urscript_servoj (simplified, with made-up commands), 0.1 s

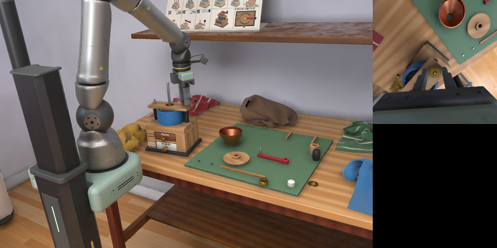R joints 54 6 39 126 -5 49 25, 395 -107 205, 1 0 -100, -59 -80 -1, 35. Torso joints 511. Base. Camera -669 -827 649, 76 52 -39, 53 -84 -8
servoj([0.9408, 0.1130, 0.6790, 2.1974, -0.0867, 0.8467, 0.4278])
rq_move(175)
set_torso([0.511])
set_base([0.000, 0.000, 0.0000])

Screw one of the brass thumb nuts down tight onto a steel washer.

servoj([1.0423, 0.1252, 0.7898, 2.1951, -0.1106, 0.8529, 0.0244])
set_base([0.000, 0.000, -0.0001])
